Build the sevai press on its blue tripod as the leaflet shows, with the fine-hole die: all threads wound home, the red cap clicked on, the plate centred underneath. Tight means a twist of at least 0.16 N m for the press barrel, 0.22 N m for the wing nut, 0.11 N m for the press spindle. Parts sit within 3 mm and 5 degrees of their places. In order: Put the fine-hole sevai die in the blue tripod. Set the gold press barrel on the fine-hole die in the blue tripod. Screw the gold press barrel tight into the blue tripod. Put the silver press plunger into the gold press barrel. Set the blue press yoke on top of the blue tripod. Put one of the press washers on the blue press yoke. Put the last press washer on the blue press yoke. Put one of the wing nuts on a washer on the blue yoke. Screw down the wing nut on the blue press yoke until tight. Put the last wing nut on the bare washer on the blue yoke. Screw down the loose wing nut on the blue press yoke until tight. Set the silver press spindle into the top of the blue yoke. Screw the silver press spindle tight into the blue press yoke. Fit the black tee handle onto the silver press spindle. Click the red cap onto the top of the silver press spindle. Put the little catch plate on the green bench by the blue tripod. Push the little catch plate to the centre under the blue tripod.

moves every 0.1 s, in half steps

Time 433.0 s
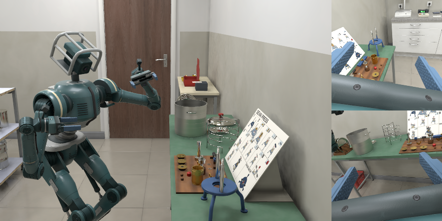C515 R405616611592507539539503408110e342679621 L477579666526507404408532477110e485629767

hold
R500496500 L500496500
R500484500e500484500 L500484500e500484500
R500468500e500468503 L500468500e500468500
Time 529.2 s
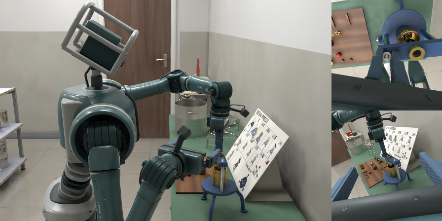C515 R526588464546507588588503453110e472652431 L552617530500600500465500406015e517565596

hold
L497506500
L500506500
hold
L500506497
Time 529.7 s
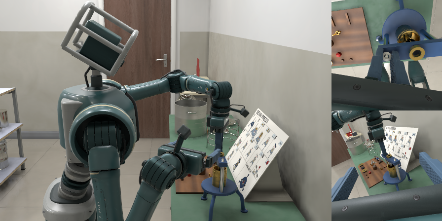C515 R526588464546507588588503453110e472652431 L552617530500600500465500406015e517565596

L499504496
L500506494
L499506493
L499504490
L498504489
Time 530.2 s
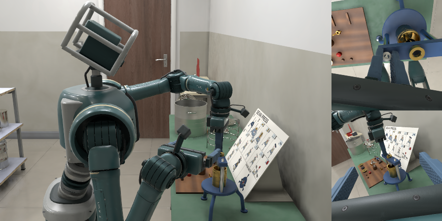C515 R526588464546507588588502453110e472652431 L552617529500600501465501406015e517565595

L497506487
L502500499500500500500
hold
hold
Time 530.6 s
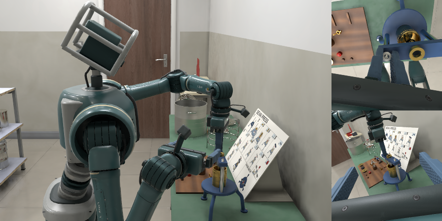C515 R526588464546507588588503453110e472652431 L552616529500600502466501406015e517565595

hold
hold
L500502497500500500514
L499502498500500500510
hold
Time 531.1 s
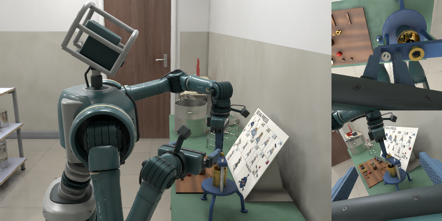C515 R526588464546507588588503453110e472652431 L552616529500600501466501406024e517565595

hold
hold
hold
L500478500
L501456507499500498504
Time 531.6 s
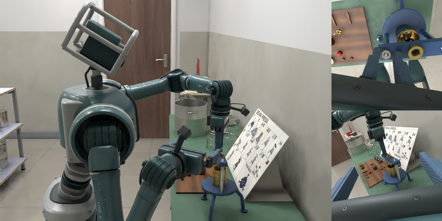C515 R526588464546507588588503453110e472652431 L552614529500600501466501406025e517565595

L506458537499498490500
L509482572499496480500
L512520595498496473500
L512552603498496473500
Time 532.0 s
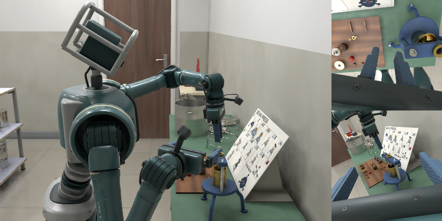C515 R526588464546507588588503453110e472652431 L554613545516599500468505405028e511563608

L512568606498494476500
L512570606497494479500
L510570607499494483500
L507570607498494489500
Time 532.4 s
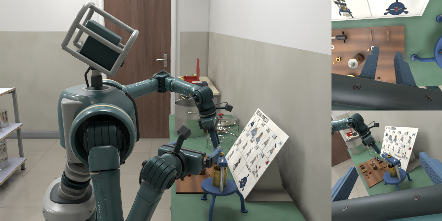C515 R526588464546507588588503453110e472652431 L556628567530595499473507404028e500571628

L504570607499494498500
L504572607498494507500e450528546
L502572607499494514500
L499570606498494520500
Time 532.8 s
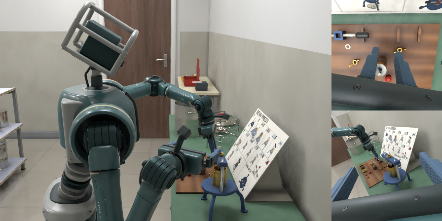C515 R526588464546507588588503453110e472652431 L557643590524597499477505403028e489578639

L499570606501494526500
L497570605501494528500
L497568595501496526500
L497562579500496521500
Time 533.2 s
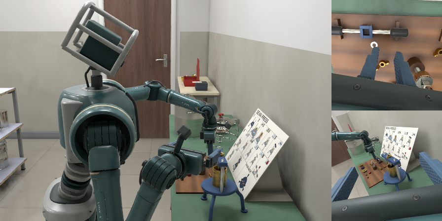C515 R526588464546507588588503453110e472652431 L557657611505600499480500402028e487584640

L499552548502498514500
L501540523
L501522507501500502500
hold
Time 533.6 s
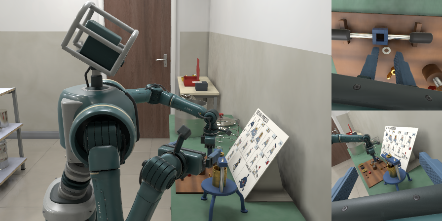C515 R526588464546507588588503453110e472652431 L557664615500600500481500402028e488588639

hold
hold
L500502500
L500506500
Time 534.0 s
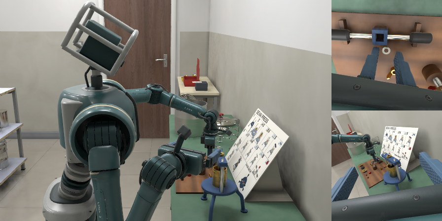C515 R526588464546507588588503453110e472652431 L557665615500600500481500402028e488588639

L500510500
L500512500
L500512500
L500510500
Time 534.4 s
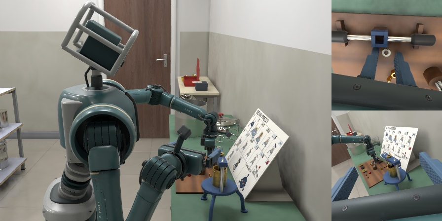C515 R526588464546507588588503453110e472652431 L557667615500600500481500402028e489589638

L500510500
L498510501
L498510501
L500510500
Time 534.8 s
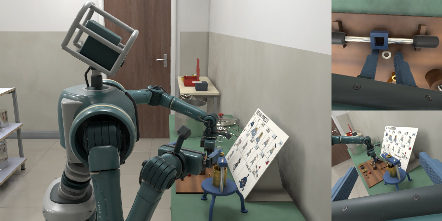C515 R526588464546507588588503453110e472652431 L556669615500600500481500402028e489590638

L500508500
L500500500
hold
hold
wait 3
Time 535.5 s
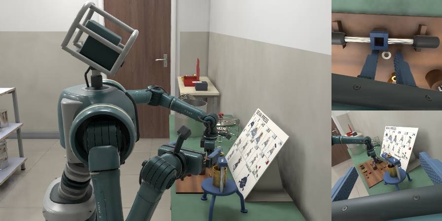C515 R526588464546507588588503453110e472652431 L556669615500600500481500402028e489590638

L500500500500500500483
hold
hold
hold
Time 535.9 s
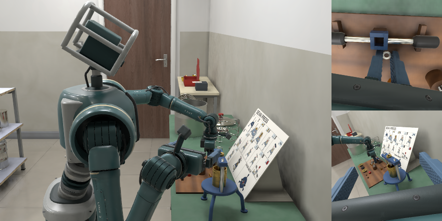C515 R526588464546507588588503453110e472652431 L556669615500600500481500402015e489590638

hold
hold
L500476497500500500496
L499452490
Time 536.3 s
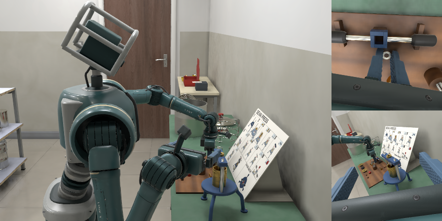C515 R526588464546507588588503453110e472652431 L557666615500600500481500402015e489589638

L497432463500502500500
L497424434
L495418415500504500500
L493416406
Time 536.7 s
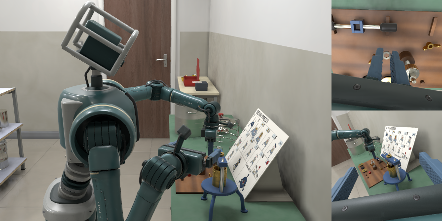C515 R526588464546507588588503453110e472652431 L555650601500600500479500402015e490583638

L493416403498504501500
L493416403498506501500
L493418403e540456461
L494420400500504500500
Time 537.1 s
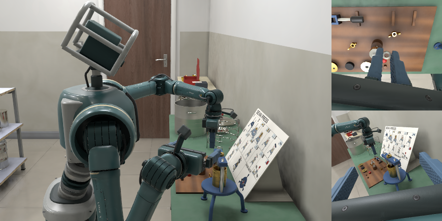C515 R526588464546507588588503453110e472652431 L554632581500600500476500403015e497576632

L494424397500506500500
L493428396
L493432393498504501500
L492436389498506501500
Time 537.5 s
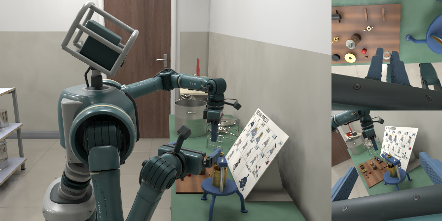C515 R526588464546507588588503453110e472652431 L552617558500600500472500404015e506568620

L492446386500506500500
L492452383500504500500
L491458379500504500500
L493464377500506500500
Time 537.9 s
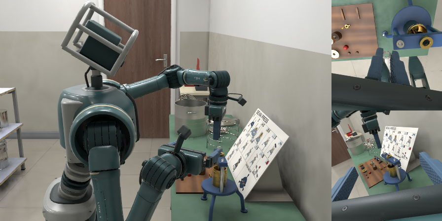C515 R526588464546507588588503453110e472652431 L550607533500600500469500405015e514561601

L491468376500506500500
L492474380499506498500
L493500396
L494524419499504498500
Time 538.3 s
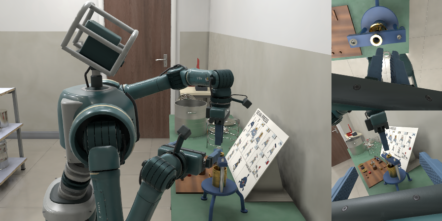C515 R526588464547507588588503453110e472652431 L549605510500600501465500406015e517558579

L497538453
L499538483
L502524499
L501508502
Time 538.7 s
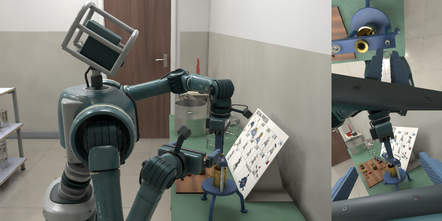C515 R526588464546507588588503453110e472652431 L549611506500600500465500406015e518562574

hold
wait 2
L504502499
L507506499
L509508498
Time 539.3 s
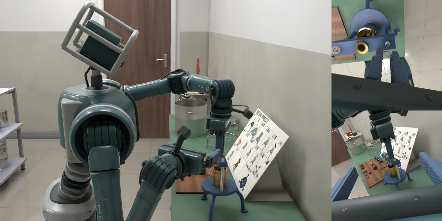C515 R526588464546507588588503453110e472652431 L549611505500600500464500407015e519562574

L510506497
L510506497
L509506498
L509508498
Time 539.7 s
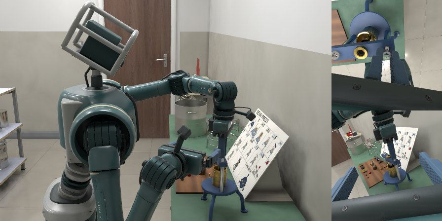C515 R526588464546507588588503453110e472652431 L551613505500600500465500406015e519563573

L507508499
L504510499
L503510500
L502512499
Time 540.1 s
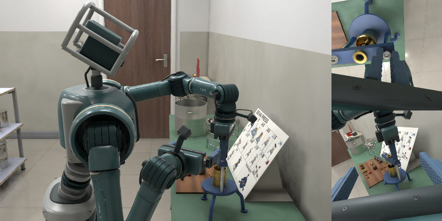C515 R526588464546507588588503453110e472652431 L552615505500600500464500407015e519564572

L500512500
L500512500
L500510500
L500506500
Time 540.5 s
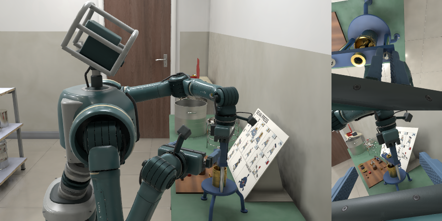C515 R526588464546507588588502453110e472652431 L552617505500600500465500407015e519565572

hold
L500500500
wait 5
L500500500501500502515
L500500500500500503510
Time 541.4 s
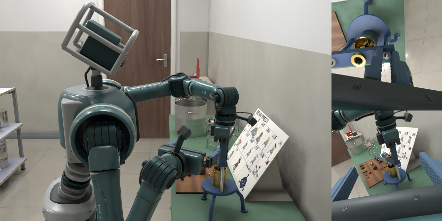C515 R526588464546507588588503453110e472652431 L552617505500600500465500407020e519565572

hold
hold
hold
hold
L498476501
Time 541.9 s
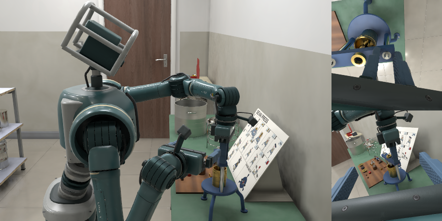C515 R526588464546507588588503453110e472652431 L552617505499600500465500407025e519565572

L501452507499502496500
L503438534497508487505
L506440566495516478500
L511464599494524468500
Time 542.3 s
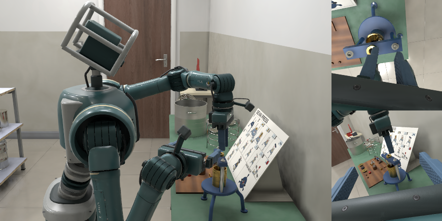C515 R526588464546507588588503453110e472652431 L553605512508600498459501409030e517559581

L511494617494530463497
L509520624497532469500
L506538621502530480500
L504556615506528492500
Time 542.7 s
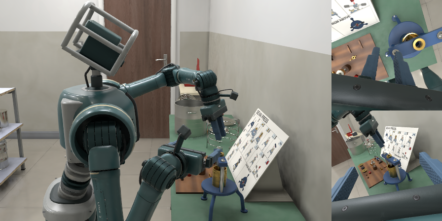C515 R526588464546507588588503453110e472652431 L555608537528595491441510420027e510562611

L501570609510526502500
L497582605512524514500
L497588598513524521500
L494594592514522525500
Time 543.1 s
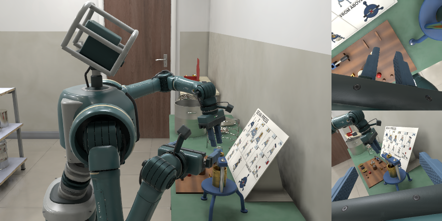C515 R526588464546507588588503453110e472652431 L555624559520598493427511433027e502572625

L493596587512520526500
L494596573510518523500
L497596555507514518500e498534504
L499594535505508512500
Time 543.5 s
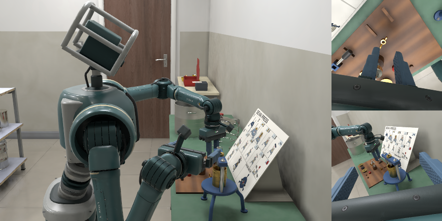C515 R526588464546507588588503453110e472652431 L554644574503600499417502444027e500580629

L498586520502504506500
L499568508501502502500
L500548503
L501524502
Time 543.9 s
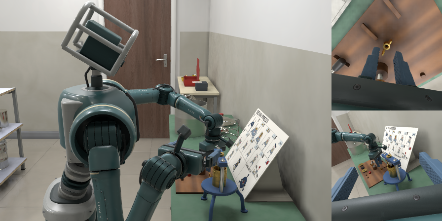C515 R526588464546507588588503453110e472652431 L554659577500600500416500446027e501587628

hold
hold
hold
hold
L500518497500496500500
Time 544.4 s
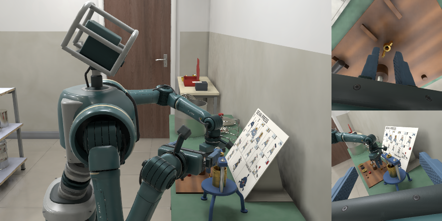C515 R526588464546507588588503453110e472652431 L554660577500600500416500445027e501587628

L500534497500490500500
L500540500
L500534500
L500520500
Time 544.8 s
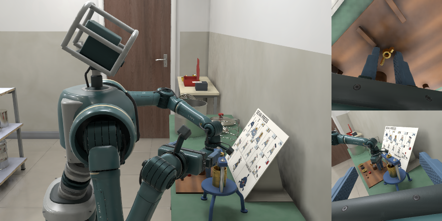C515 R526588464546507588588503453110e472652431 L554667577500600500419500442026e501591627

hold
L498510501500500500474
hold
L496510498500500503500
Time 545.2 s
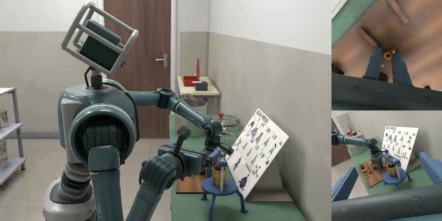C515 R526588464546507588588503453110e472652431 L555667578502600501419502441015e501590627

hold
hold
hold
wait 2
L491486492497500505500
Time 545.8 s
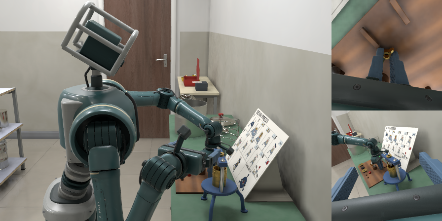C515 R526588464546507588588503453110e472652431 L555667578502600501419503441013e501590627

L491458489497494505500
L499422477498474501500
L499402459500452500500
Re501500502 L497392444501438502500e520446477
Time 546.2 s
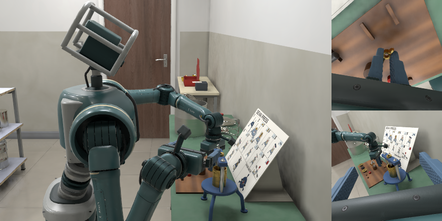C515 R526588464546507588588503453110e472652431 L553654572500600499431500427013e502585626

L498388439501432502500e524440469
L498388436501428502500
L497390434498424501500
L496398430498418501500
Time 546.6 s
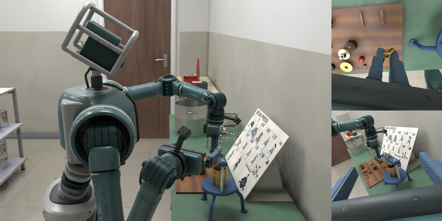C515 R526588464546507588588503453110e473652431 L553630559500600500476500403013e507573619

L493408427500416503500
L494422426501416502500
L494436426501414502500
L494452426501414502500
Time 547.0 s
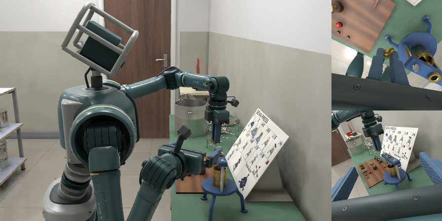C515 R526588464546507588588503453110e473652431 L551613544499600500537500407013e512563607

L494462426500416503500
L495472433500422500500
L496482443500432500500
L496502461500454500500
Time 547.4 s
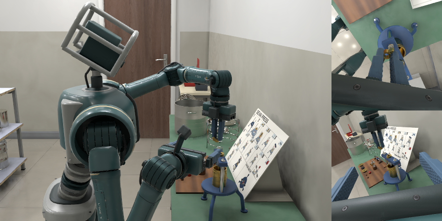C515 R526588464546507588588503453110e473652431 L550607530498600499581501441013e514557595

L497518479500476500500
L499518493500490500500
hold
L500502500
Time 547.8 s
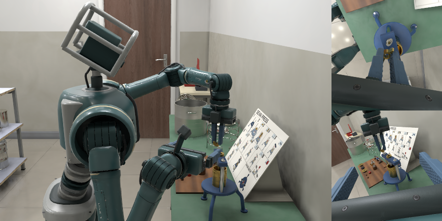C515 R526588464546507588588503453110e473652431 L550609527498600499587501451013e515558593

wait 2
L503502503
L504504507
L505504509
L505504509
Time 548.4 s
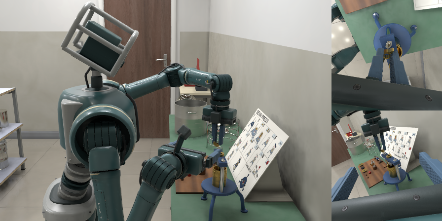C515 R526588464546507588588503453110e473652431 L551610528498600499587501451013e515558594

L505504509500498497500
L505506509
L504506507
L504508505
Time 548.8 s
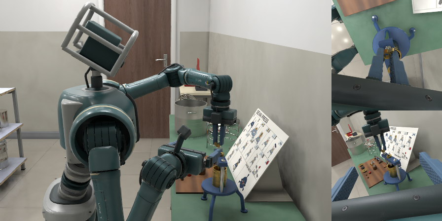C515 R526588464546507588588503453110e473652431 L552611530499600499588500452013e515559595

L503508503
L501508502
L500510500
L500500500
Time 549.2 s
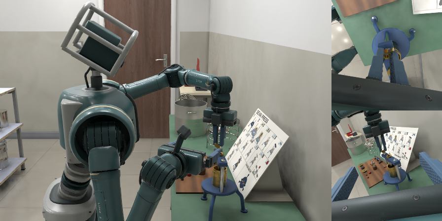C515 R526588464546507588588502453110e473652431 L552612530500600499588500452013e515559596

hold
hold
hold
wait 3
L500502500
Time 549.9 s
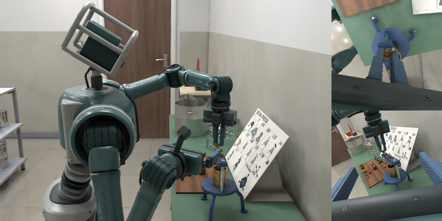C515 R526588464546507588588503453110e473652431 L552612530499600499587500452013e515559596

L500504500
hold
L500506500
hold
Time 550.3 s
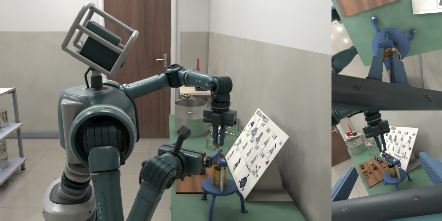C515 R526588464546507588588502453110e473652431 L552612530499600499587500452013e515559596

hold
L503506500
hold
L503504497
L502506499
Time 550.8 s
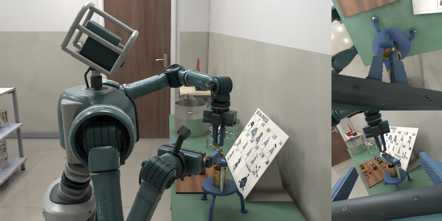C515 R526588464546507588588502453110e473652431 L552612530499600500587501452013e515559596

hold
hold
L502504499
L500504500
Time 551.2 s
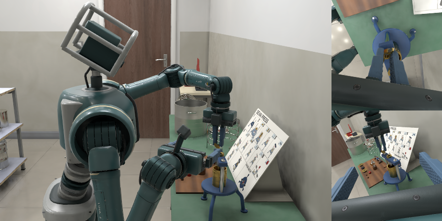C515 R526588464546507588588502453110e473652431 L552612530499600500587500452013e515559596

hold
L500506500
hold
L502506499503500500500
